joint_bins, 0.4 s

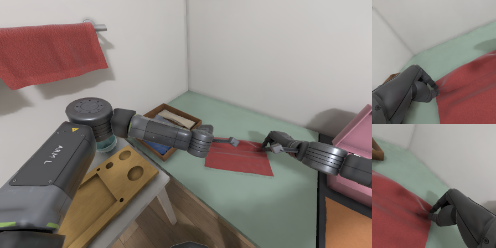R joints 104 63 -109 114 33 -42 80, 573 -241 809, 26 16 -95, 96 4 27, 0, tips 15 38 125, 16 52 126, 7 45 63, -10 43 56, -22 42 51. L joints 104 21 -108 107 33 -72 108, 569 0 810, 26 -13 -96, -97 -5 -25, 0, tips 15 -39 125, 16 -53 126, 7 -45 63, -10 -43 56, -22 -42 51. Torso joints 175. Base. Head 12 32. Camera 171 17 1262, 73 17 -66, 20 -98 -4

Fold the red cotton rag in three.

128 130 128 131 128 127 128 0 128 128 128 128 128 128 128 128 128 128 128 128 128 128 128 128 129 129 135 127 122 131 1 128 128 128 128 128 128 128 128 128 128 128 128 128 128 128 128 128 128 128 128 128
